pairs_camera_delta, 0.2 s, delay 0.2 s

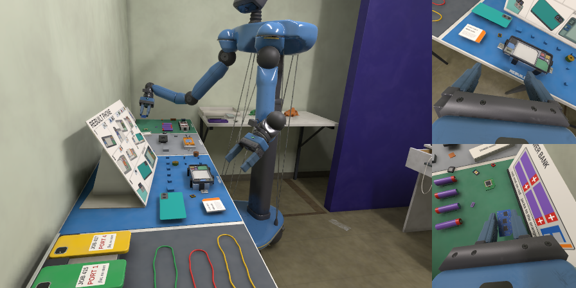R -483 -202 1834, -8 89 -46, -98 -14 -11, 31. L 75 68 998, -69 70 -18, -50 -28 82, 94. Base. Camera 438, 4 -95 -29

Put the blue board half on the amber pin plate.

R: position x=+39 y=+14 z=-71 rotation rx=+8.3 ry=+0.9 rz=+14.2 grip=-8 | L: position x=+0 y=+0 z=+0 | base forward=+0 left=+0 turn_left=+0.0
